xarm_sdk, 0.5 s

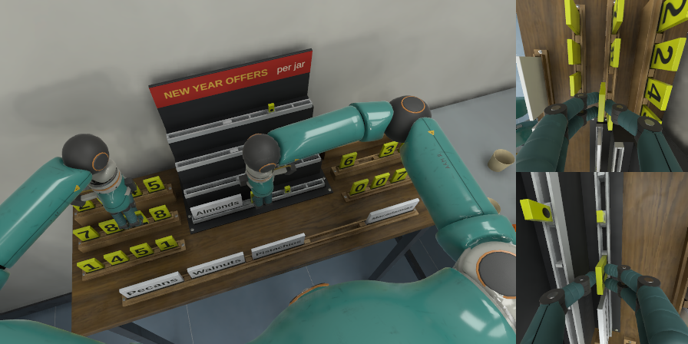R 470 20 69, 20 0 -98, -98 1 -20, 8, tips 0 -14 146, 12 11 147, -12 11 147. L 478 317 121, 1 0 -100, 100 -2 1, 3, tips 0 10 145, 12 -10 146, -12 -10 146. Base. Camera 56 124 803, 54 -14 -83, -31 -95 -4
right.set_servo_cartesian([469.6, 19.5, 68.6, -168.2, 0.0, -90.5])
right.set_gripper_position(54)
right.move_thumb(0.0, -14.1, 146.3)
right.move_index(11.5, 11.1, 146.8)
right.move_middle(-11.5, 10.9, 146.7)
left.set_servo_cartesian([478.3, 316.9, 121.5, 179.5, -0.1, 88.7])
left.set_gripper_position(19)
left.move_thumb(0.0, 9.9, 144.9)
left.move_index(11.5, -9.8, 146.4)
left.move_middle(-11.5, -10.1, 146.1)
base.move(0.0, 0.0, 0.0)

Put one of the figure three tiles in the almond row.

right.set_servo_cartesian([467.5, 4.5, 98.2, -168.7, -0.1, -90.5])
right.set_gripper_position(162)
right.move_thumb(0.0, -20.9, 145.3)
right.move_index(11.5, 20.1, 146.8)
right.move_middle(-11.5, 19.9, 146.7)
left.set_servo_cartesian([438.1, 219.7, 142.7, 177.9, 0.0, 88.7])
left.set_gripper_position(0)
left.move_thumb(0.0, -3.6, 138.9)
left.move_index(11.5, 0.5, 142.1)
left.move_middle(-11.5, -0.5, 141.9)
base.move(-0.2, 0.1, 0.0)
